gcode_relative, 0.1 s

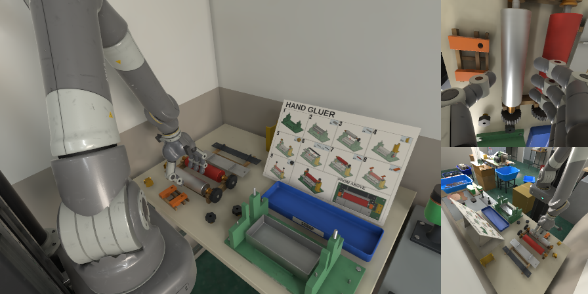R 397 293 930, 16 1 -99, 98 9 16, 59, tips 0 -43 176, 30 39 178, 0 38 178, -30 39 178. Base. Camera 21 -365 1518, 53 64 -55, 72 -68 -10

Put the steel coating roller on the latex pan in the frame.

G91 G1 X-0.3 Y-0.4 Z-1.3 A0.0 B0.0 C0.0 S50.0
M100 (thumb) 0.0 -7.9 2.1
M100 (index) 0.0 4.9 1.0
M100 (middle) 0.0 4.8 1.1
M100 (ring) 0.0 5.8 1.0
